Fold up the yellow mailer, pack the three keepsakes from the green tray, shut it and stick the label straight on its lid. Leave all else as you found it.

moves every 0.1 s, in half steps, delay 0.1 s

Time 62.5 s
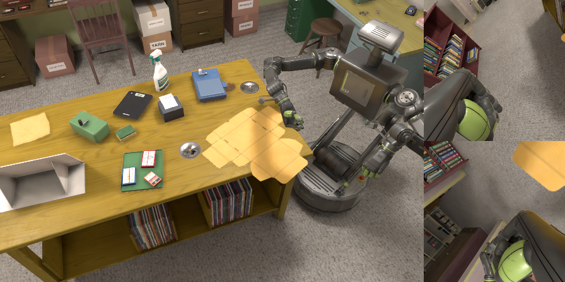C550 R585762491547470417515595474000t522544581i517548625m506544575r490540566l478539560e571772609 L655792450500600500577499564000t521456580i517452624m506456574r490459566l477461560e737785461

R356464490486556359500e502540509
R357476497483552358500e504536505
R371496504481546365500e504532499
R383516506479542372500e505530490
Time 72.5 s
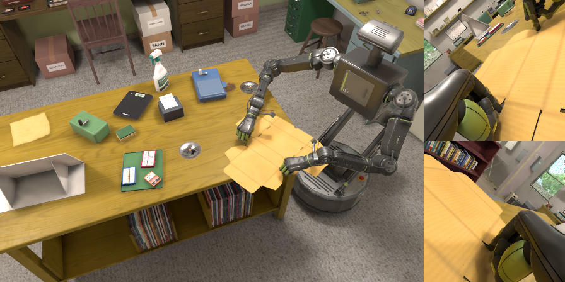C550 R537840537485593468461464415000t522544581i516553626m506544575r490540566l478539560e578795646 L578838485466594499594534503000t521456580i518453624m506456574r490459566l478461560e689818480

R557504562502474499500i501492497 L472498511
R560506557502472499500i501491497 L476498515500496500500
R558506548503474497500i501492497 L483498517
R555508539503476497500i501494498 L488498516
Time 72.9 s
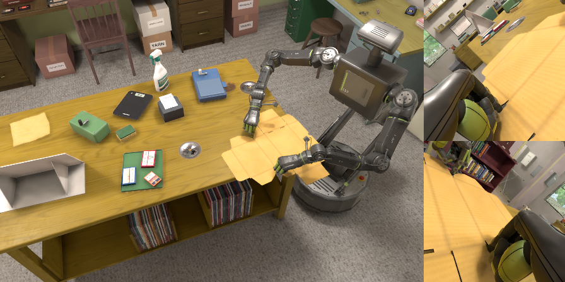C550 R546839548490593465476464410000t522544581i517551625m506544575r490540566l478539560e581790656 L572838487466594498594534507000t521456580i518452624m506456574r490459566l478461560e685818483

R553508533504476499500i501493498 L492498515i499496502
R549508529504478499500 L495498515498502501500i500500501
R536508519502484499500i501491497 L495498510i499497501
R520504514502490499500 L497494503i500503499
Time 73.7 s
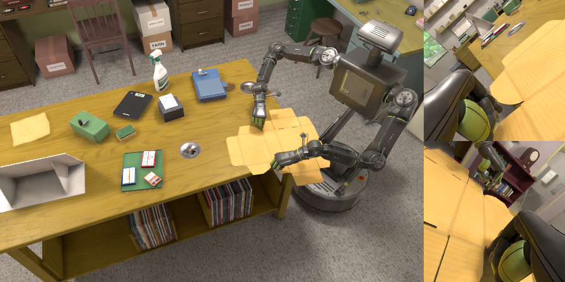C550 R558836559498594465495465407000t521544581i518543623m506544575r490540566l478539560e586785667 L569833489466594497594534507000t521456580i517453624m506456574r490459566l478461560e681816484

R505448503i499503501 L506450495500498500500
R506462500i499503501 L505464496
R504482499i500502501 L503482500
R502492499
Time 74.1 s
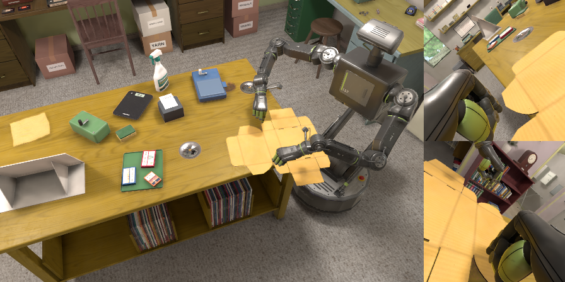C550 R558825560498594465495465406000t521544581i518546624m506544575r490540566l478539560e586780669 L569823488466594497593534509000t521456580i517452624m506456574r490459566l478461560e679812482

L503498500
hold
R503500500 L503500500
R498510507500502500500 L500512503
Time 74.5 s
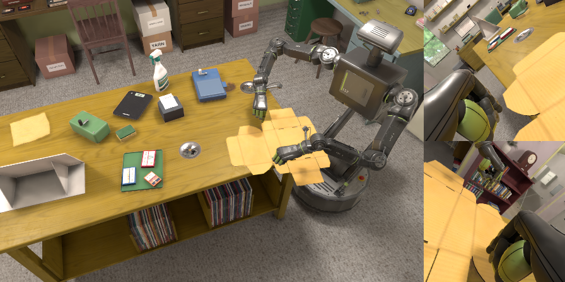C550 R558824560498594465495465406000t522544581i518547624m506544575r490540566l478539560e586780668 L569822488466594497593534509000t521456580i517452624m506456574r490459566l478461560e679812482

R492524512500504500500 L495526507e500506506
R489532515500504500500 L495534507
R492532512502504499500 L497534505500498500500
R494532508500504500500 L498534504
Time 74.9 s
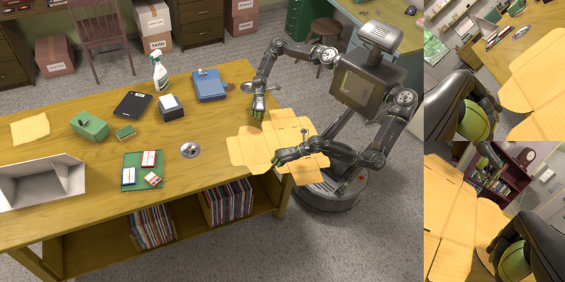C550 R556830563497594465492465407000t522544581i518547624m506544575r490540566l478539560e587781669 L568828489466594497594534509000t521456580i517452624m506456574r490459566l478461560e679813483

R495534507501504502500 L498534504
R498534504 L500534503
R503530500500502500500 L501530502
R506520492 L505518509500504500500
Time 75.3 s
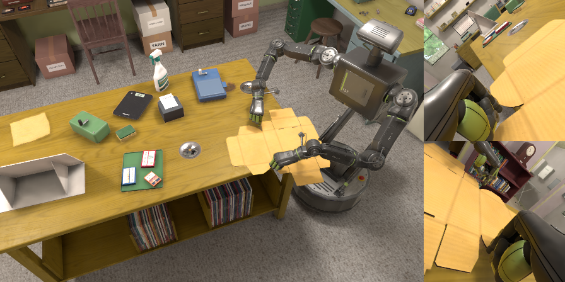C550 R555839564497594466490466407000t522544581i518547624m506544575r490540566l478539560e587783669 L568837490466594497594534510000t521456580i517452624m506456574r490459566l478461560e680817486

R511506482500498500500 L507504518500506500500
R517504477503494500500i499502501 L509500516500506500500
R517504474i499503501 L509500508500504500500
R516504476500496500500 L510498496
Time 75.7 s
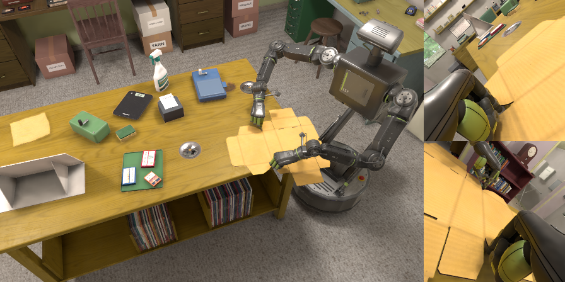C550 R557839561497594466492466406000t522544581i518546624m506544575r490540566l478539560e586785667 L569838493466594498594534506000t521456580i517452624m506456574r490459566l478461560e681818486

R516504476500496500500i499504501 L509498489
R514504477500496500500 L509498486
R516504476502496499500i499504501 L508498485
R516504476502496499500 L509496486500498500500
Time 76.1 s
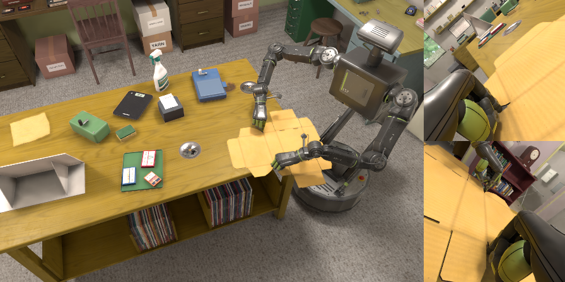C550 R559839556498594465494465406000t521544581i518545624m506544575r490540566l478539560e585786664 L570838491466594498594534506000t521456580i517452624m506456574r490459566l478461560e683818485

R514504477 L509496486
R511504485500498500500 L506498492
R507502496 L502496496
R496494514 L499484490500498500500
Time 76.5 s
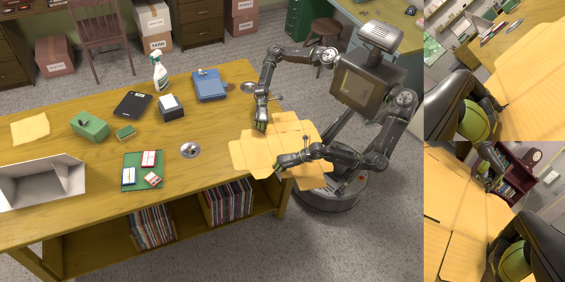C550 R560839553498594465496465406000t521544581i518545623m506544575r490540566l478539560e583788661 L572838488466594498594534507000t521456580i517452624m506456574r490459566l478461560e684818483

R487482530500502500500i499506502 L497470481
R488466532500504500500i499506502 L499460480500496500500
R494452524500504500500i500502501 L501454489
R498446513i500498499 L503452495498496501500
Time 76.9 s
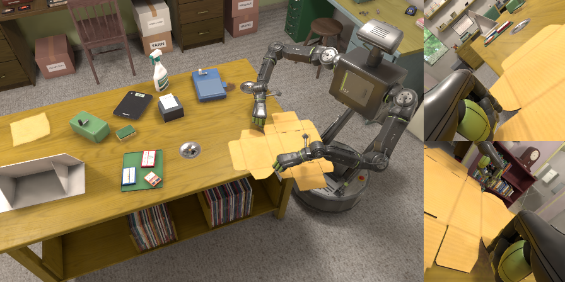C550 R558835558498594466494466406000t522544581i517551626m506544575r490540566l478539560e585785665 L571832485467594497594534509000t521456580i517452624m506456574r490459566l478461560e683815482

R501448507500502500500 L505456496498496501500
R503466503 L503472497
Ri500499500
R502496499i500498500
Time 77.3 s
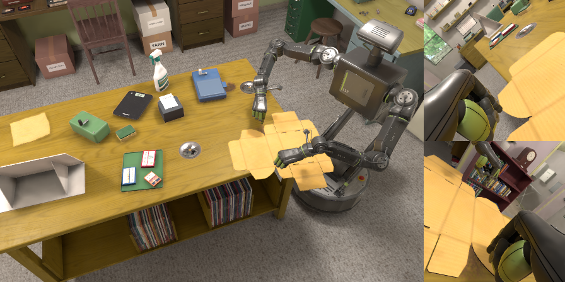C550 R558826559498594466493466406000t522544581i517548624m506544575r490540566l478539560e586781668 L571824484466594496593534510000t521456580i517452624m506456574r490459566l478461560e681812481

Ri500499500 L501498502
Ri500501500
Ri500501500
R513498475506500500500 L526496493502500499500
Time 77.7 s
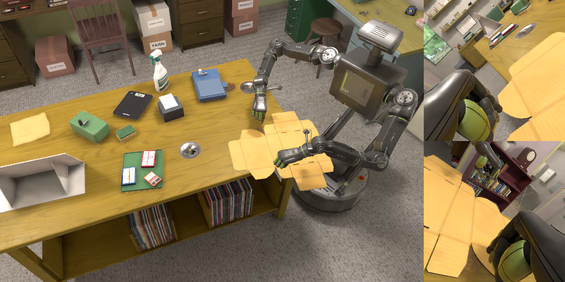C550 R557826559498594466493466406000t521544581i518546624m506544575r490540566l478539560e586781668 L571824485466594496593534510000t521456580i517452624m506456574r490459566l478461560e681812481

R530500434511502501500e465510445 L569496482500500494500
R542498402516502500500e453520416 L600496474501500492500
R546496394516502500500e454524399 L610494473502502490500
R544500401516502500500 L609494476502502490500
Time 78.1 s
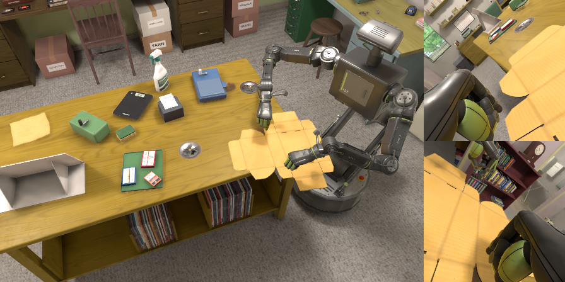C550 R564827545498597474492474404000t521544581i518546624m506544575r490540566l478539560e580784657 L586824481470595496595530510000t521456580i517452624m506456574r490459566l478461560e691813476

R539500413514502498500 L608494475502502490500
R527498439510502499500 L607494476502502490500
R513496473 L607494476502502490500
L609494476502502490500
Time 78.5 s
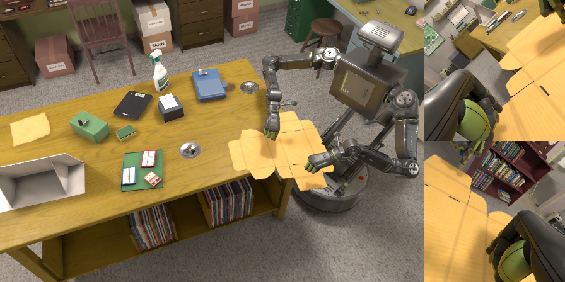C550 R571827529498599483491483402000t521544581i518546624m506544575r490540566l478539560e574788637 L610823476476597497597524509000t521456580i517452624m506456574r490459566l478461560e711811469

L609494476502502490500e606458482
L607494476502502490500
L607494473502502490500
L586496480501502492500
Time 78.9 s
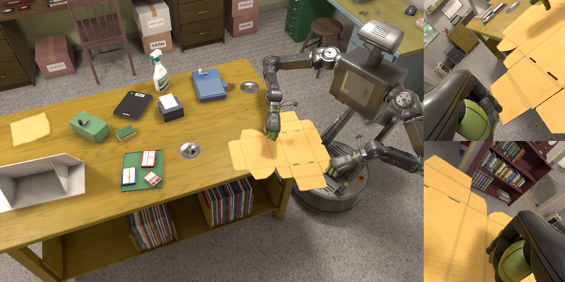C550 R571827529498598483491483402000t521544581i518546624m506544575r490540566l478539560e574788636 L633822471483599499598517508000t521456580i517452624m506456574r490459566l478461560e734803466

L552496489
L523496496
hold
L501498502
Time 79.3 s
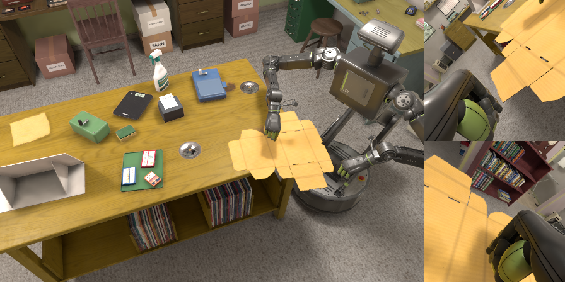C550 R571827529498598483491483402000t521544581i518546624m506544575r490540566l478539560e574788636 L644821469486599499599514507000t521456580i517452624m506456574r490459566l478461560e748795467

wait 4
R500498503
L500498503
hold
hold
hold
Lt502498501i499494502m500500501
Lt514487507i498468504m499501515r500501506l500500501
Lt526472508i500436496m498471546r499494531l500501513
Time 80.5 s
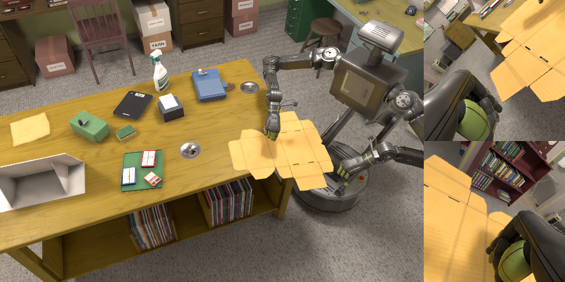C550 R571827529498598483491483402000t521544581i518546624m506544575r490540566l478539560e574788636 L643822469486599499599514507000t522455581i517449626m506456575r490459566l478461560e747795467

Lt531460502i508419476m498418544r496454553l492478540
Lt523457491i510439472m499398514r493402529l483435537
L501498502t511466484m500424486r494409503l482422513
Li504491492l488439486
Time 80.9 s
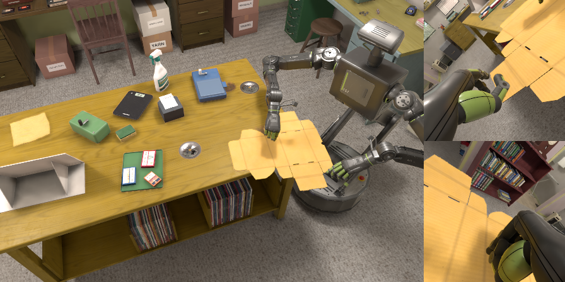C550 R571827529498598483491483402000t521544581i518546624m506544575r490540566l478539560e574788636 L643822469486599499599514507025t556417588i522369610m504384625r485416621l471440601e747795467

Lt499492491i502494494m500490491r500486490l498474483
Lt496497498m500493493r500493494
Rt502502501i499505502m500500501 Lr500494495l501496496
Rt512512506i497532505m500499515r500499507l500500501 Lt498499501i501499498r500495495l500498498
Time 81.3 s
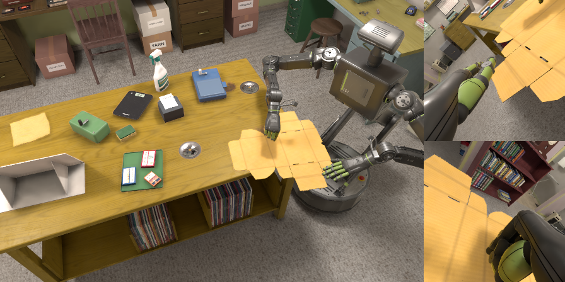C550 R571827529498598483491483402000t521544581i518546624m506544575r490540566l478539560e574788636 L643822469486599499599514507028t558397574i526357598m504350605r483360603l460380587e748795467

Rt525527508i500564498m498529545r499508533l500499514 Lt500500501r500497497
Rt530539503i505583479m497582543r495550553l492521540
Rt524543492i509567470m499602514r493594532l484565537
Rt511536484i509536476m501577486r494595497l480580512 Lt501500499
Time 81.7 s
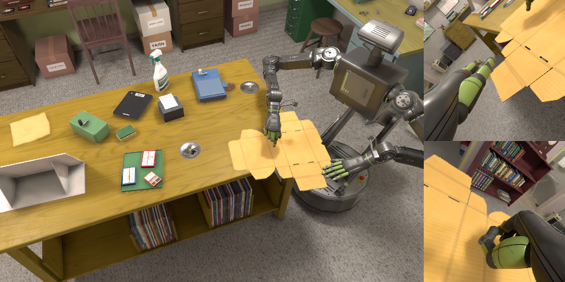C550 R571827529498599483491483402017t551575590i519619618m503595627r488565614l475546590e574788636 L643822469486599499599514507030t556396575i527356596m504347602r483355597l460378585e748795467

Rt504521486i506512489r496558476l489559489 Li500500501
Rt500509491i503505494m500510491l498523486 Lt499500500
Rt496503499i502506493m500507493r500505494l502506494
Rt496502500l501506494 B500501499
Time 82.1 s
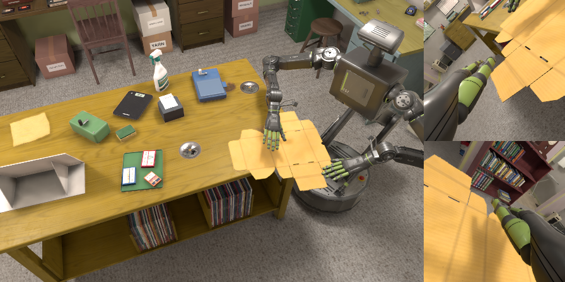C550 R571827529498598483491483402026t559603574i526638603m504649606r482644598l460618590e574788636 L643822469486599499599514507030t556396574i527356597m504347602r483355597l460378585e748795467

B500505495
Rt501500500 B499510490
R503498500t501500500 B499515484
B499521479
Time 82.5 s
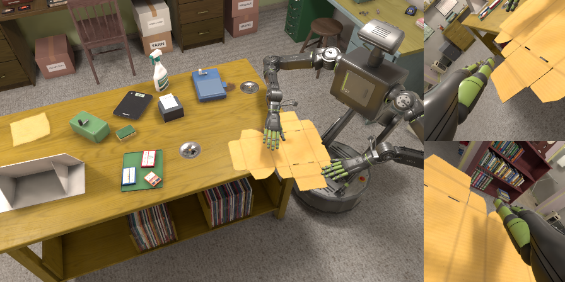C550 R571827529498598483489483402028t556604574i527640601m504653602r483644597l461623585e576788636 L643822469486599499599514506029t555396575i527356597m504347602r483355597l460378585e747795465

B499526474
Rt499500500 B498531469
B498535464
Rt499500500 B498540459
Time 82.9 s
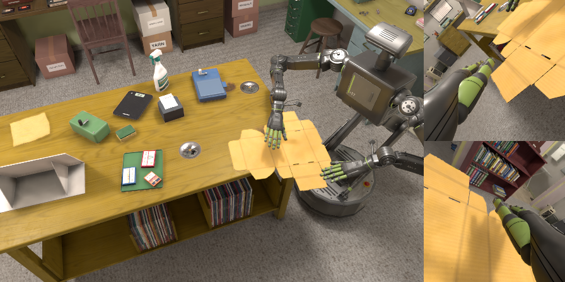C550 R575827531496598483480483404029t556604574i527641601m504653602r483645597l461623585e592788637 L641822464486599500599514497029t555396575i527356597m504347602r483355597l460378585e744795448

B499543455
B499548451
B498552447
B498556443
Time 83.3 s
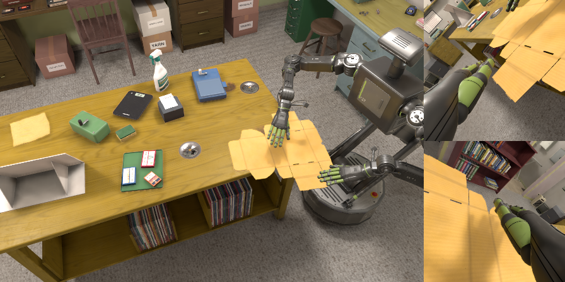C550 R580827532494598484469483407029t556604574i527641601m504653602r483645597l461623585e607788636 L637821458486599502598514485029t555396575i527356597m504347602r483355597l460378585e738795432

B499558440
B499561437
B499563435
B499566433
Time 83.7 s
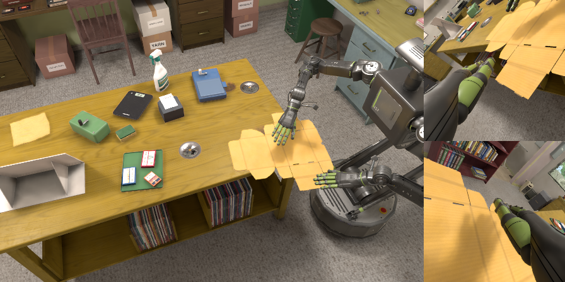C550 R588827533491598485452483414029t556604574i527641601m504653602r483645597l461623585e634788631 L631821450487599505593514467029t555396575i527356597m504347602r483355597l460378585e726795406

B499568430
B499568430
B499569429
B499571428
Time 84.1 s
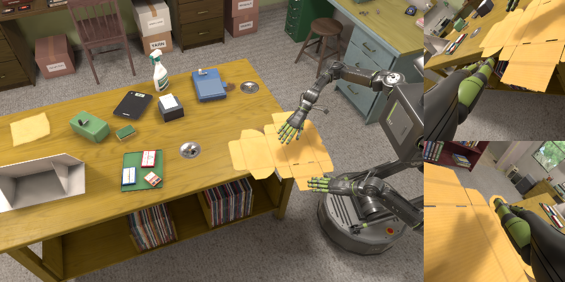C550 R598827533488598487435483426029t556604574i527641601m504653602r483645597l461623585e663788618 L622822442488599507585514449029t555396575i527356597m504347602r483355597l460378585e705795379

B499571426
B500571427
B500570429
B499568431
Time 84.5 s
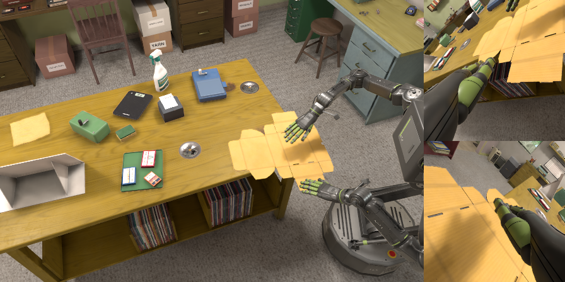C550 R607827530486598490420483442029t556604574i527641600m504653602r483645597l461623585e690788599 L611821436490599510571514431029t555396575i527356597m504347602r483355597l460378585e678795357

B499566432
B499566432
B499563435
B498560438
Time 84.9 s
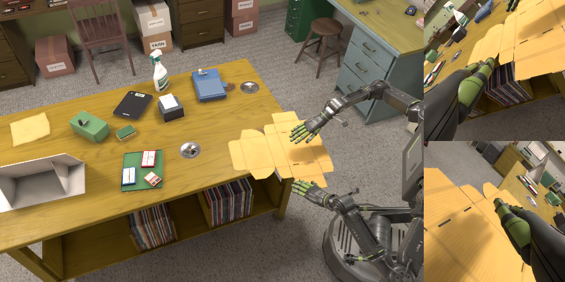C550 R615827525484598493410483460029t556604574i527641600m504653602r483645597l461623585e710788576 L599821433492599512555514418029t555396575i527356597m504347602r483355597l460378585e648795341

B498557441
B499555443
B499551447
B498548451
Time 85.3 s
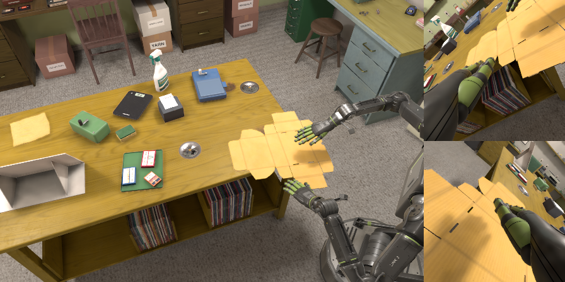C550 R622827520483598497404483477029t556604574i527641600m504653602r483645597l461623585e724788552 L589822432494599513539514409029t555396575i527356597m504347602r483355597l460378585e620795333

B498543456
B499539460
B499535464
B498530470
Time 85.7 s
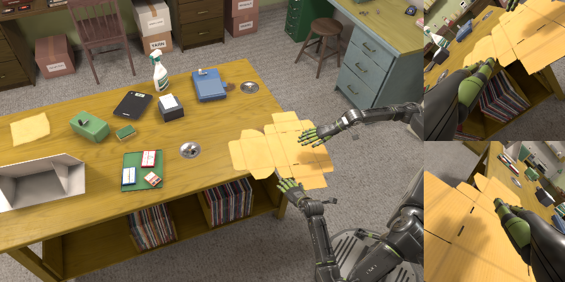C550 R626827515483598499402483492029t556604574i527641600m504653602r483645597l461623585e733788529 L580822433497599514524514404029t555396575i527356597m504347602r483355597l460378585e594795331

B498525475
B499520480
B499514485
B499509490
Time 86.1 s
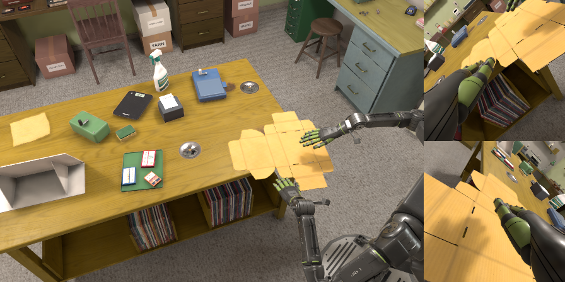C550 R627827512483598500402483499029t556604574i527641600m504653602r483645597l461623585e735788521 L576822434498599514518514403029t555396575i527356597m504347602r483355597l460378585e585795330

B500504496
hold
hold
L502498499
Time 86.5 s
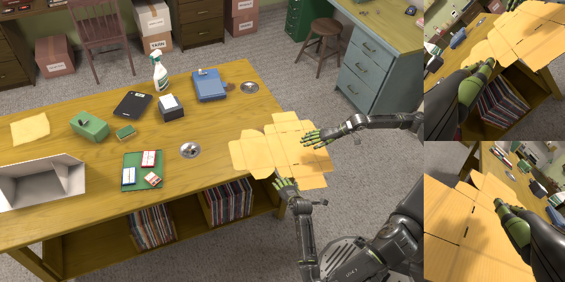C550 R628827512483598501402483501029t556604574i527641600m504653602r483645597l461623585e735788519 L575822434498599514516514402029t555396575i527356597m504347602r483355597l460378585e582795331

Ri500500499
hold
Ri500500499
Ri500504495
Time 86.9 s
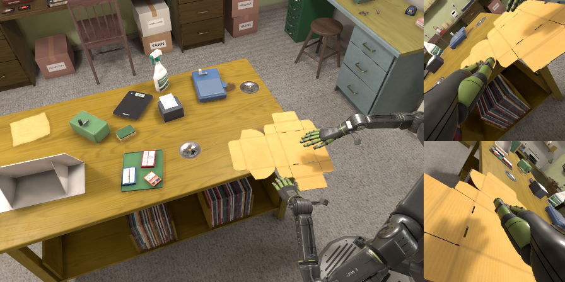C550 R628827512483598501402483500028t556604574i526639602m504653602r483645597l461623585e735788519 L575822434498599514516514402029t555396575i527356597m504347602r483355597l460378585e582794330

hold
hold
R494544500499500511500
R487588498500502521500
R490598498500502521500
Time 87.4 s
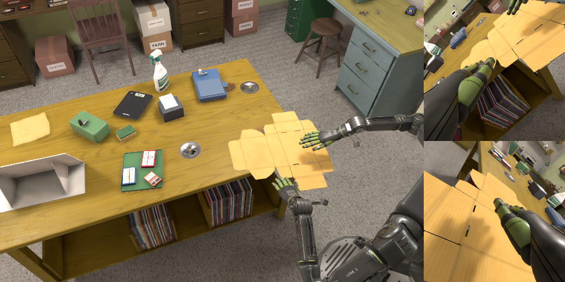C550 R626837512475597500403475501029t556604574i526640601m504654602r483645597l461623585e737794517 L575822434498599514516514402029t555396575i527356597m504347602r483355597l460378585e582795330

R494584500500500518500
R497562500501500510500
R499544498
R502536499
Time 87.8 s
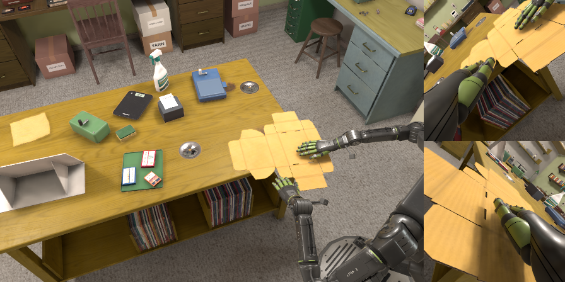C550 R625850512468595500405468501029t556604574i526640601m504654602r483645597l461623585e738801514 L575822434498599514516514402029t555396575i527356597m504347602r483355597l460378585e582795330

R503532500
R504526499i501501498
R504522499m500498502r500499502
R504520499i501499500r500499502
